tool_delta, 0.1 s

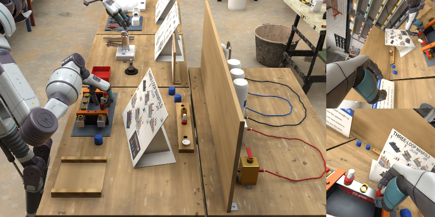R -297 1082 1641, -1 100 0, 99 1 -10, 27, tips 22 33 153, 30 80 155, 5 80 155. L -218 845 2076, 44 89 14, -55 15 82, 36, tips 21 -30 153, 30 -86 154, 6 -86 154. Base. Camera 1185, 0 56 83, 100 -1 0

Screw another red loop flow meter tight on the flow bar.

R498498498500501451512t500496500i499506499m500508499 L500500499500500500501t500500500i500499500m500499500 B500500500
